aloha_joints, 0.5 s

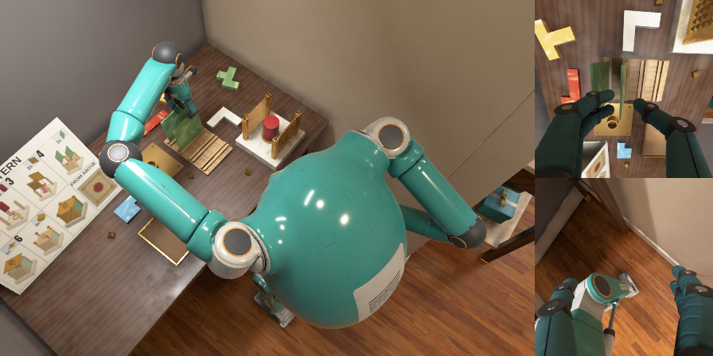R joints -52 12 -14 124 -4 -26 134, 36 -259 577, 40 -1 -91, -54 -81 -23, 126, tips 0 -75 146, 12 74 147, -12 74 147. L joints 117 41 -77 79 -78 93 -108, 540 37 973, -3 -2 -100, -99 -16 3, 25, tips 0 22 145, 12 -21 147, -12 -21 146. Torso joints 419. Base. Camera -144 363 2012, 30 -31 -90, -68 -74 3
[2.050, 0.723, -1.337, 1.373, -1.358, 1.616, -1.877, 0.20, 0.000, 0.022, 0.145, 0.012, -0.021, 0.147, -0.012, -0.021, 0.146, -0.914, 0.207, -0.242, 2.164, -0.068, -0.457, 2.347, 1.00, 0.000, -0.075, 0.146, 0.012, 0.074, 0.147, -0.012, 0.074, 0.147, 0.419, 0.000, 0.000, 0.000]

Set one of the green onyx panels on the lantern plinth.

[2.043, 0.730, -1.340, 1.369, -1.365, 1.614, -1.891, 0.20, 0.000, 0.022, 0.145, 0.012, -0.020, 0.147, -0.012, -0.021, 0.146, -0.914, 0.207, -0.242, 2.164, -0.069, -0.458, 2.347, 1.00, 0.000, -0.075, 0.146, 0.012, 0.074, 0.147, -0.012, 0.074, 0.147, 0.419, 0.000, 0.000, 0.000]
